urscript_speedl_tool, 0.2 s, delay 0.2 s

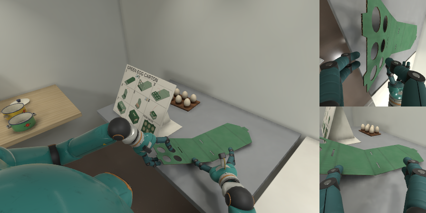R 179 580 523, -5 30 95, 99 -14 10, 126, tips 0 -75 145, 12 74 147, -12 74 147. L -19 555 521, 55 79 25, 73 -61 31, 55, tips 0 36 146, 12 -36 147, -12 -35 147. Base. Camera 644, -3 54 84, 100 6 0

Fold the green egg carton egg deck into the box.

speedl(in_tool([-0.074, -0.026, 0.018, 0.00, 0.00, 0.00]), a=5) # right
rq_move(0) # right
set_thumb([0.000, 0.000, 0.000]) # right
set_index([0.000, 0.000, 0.000]) # right
set_middle([0.000, 0.000, 0.000]) # right
speedl(in_tool([-0.001, -0.068, 0.085, 0.00, 0.00, 0.00]), a=5) # left
rq_move(145) # left
set_thumb([0.000, 0.000, 0.000]) # left
set_index([0.000, 0.000, 0.000]) # left
set_middle([0.000, 0.000, 0.000]) # left
set_base([0.000, 0.000, 0.00])
